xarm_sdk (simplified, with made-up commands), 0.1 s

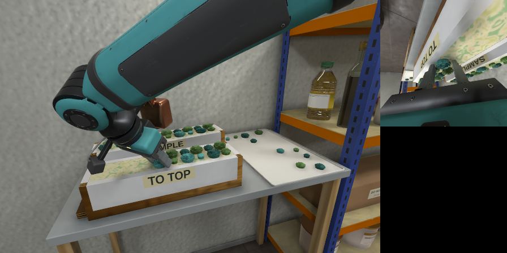R 602 501 109, 42 -42 -80, 71 71 0, 41. Camera 184 507 334, 92 -20 -33, -23 -97 -5
arm.set_servo_cartesian([602.0, 501.0, 108.6, 179.9, 36.8, 134.8])
arm.set_gripper_position(315)

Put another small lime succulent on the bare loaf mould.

arm.set_servo_cartesian([602.0, 501.3, 111.2, 179.9, 36.8, 134.8])
